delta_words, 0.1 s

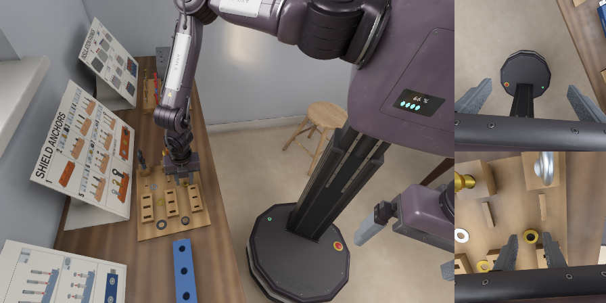R -116 695 477, 0 100 0, 98 0 21, 35. L 276 345 120, 0 100 0, -92 0 39, 110. Base. Camera 730, 4 75 67, 100 -5 0

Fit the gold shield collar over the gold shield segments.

R down 9 tipaway 0 L right 0 tipaway 0
